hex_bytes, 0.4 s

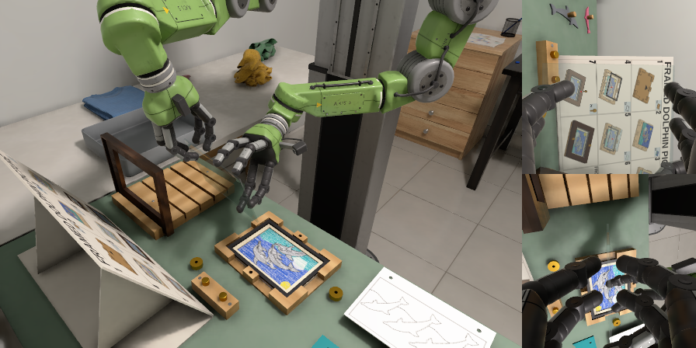R -127 370 615, 25 94 21, 71 -33 62, 12, tips 18 -14 147, 18 15 146, -18 15 147, -18 -14 146. L -41 427 561, -42 30 -86, -25 -94 -21, 82, tips 19 58 149, 18 -39 148, -18 -71 146, -18 69 146. Base. Camera 610, 0 58 82, 100 0 0

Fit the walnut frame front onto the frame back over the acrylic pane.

9CB78B74B88D80A7D8A7D8007358098008BA8078008C48008007348008956F382F96D81587E61F800800800800800800800800800800800800800800800
